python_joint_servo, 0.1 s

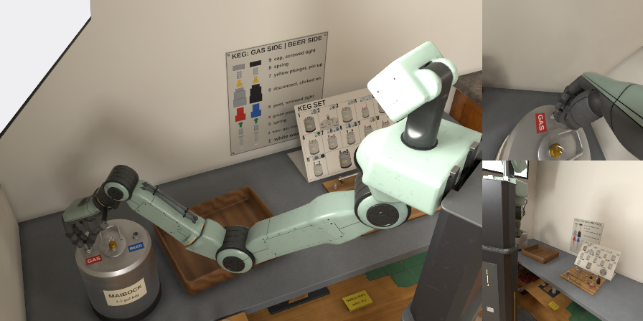R joints -29 49 82 -2 -90 3, 730 381 1047, 5 4 -100, 90 43 6, 3, tips 20 45 148, 31 68 150, 7 67 149, -14 52 67. Torso joints 601. Base. Camera -234 819 2115, 51 -58 -64, -76 -64 -3
arm.servo_j([-0.513, 0.849, 1.429, -0.035, -1.570, 0.057])
arm.gripper.move(0.003)
arm.move_thumb(0.020, 0.045, 0.148)
arm.move_index(0.031, 0.068, 0.150)
arm.move_middle(0.007, 0.067, 0.149)
arm.move_ring(-0.014, 0.052, 0.067)
torso.move(0.601)
base.move(0.000, 0.000, 0.000)

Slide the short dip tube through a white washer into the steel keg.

arm.servo_j([-0.513, 0.842, 1.425, -0.035, -1.559, 0.058])
arm.gripper.move(0.000)
arm.move_thumb(0.022, 0.054, 0.145)
arm.move_index(0.029, 0.061, 0.148)
arm.move_middle(0.008, 0.063, 0.148)
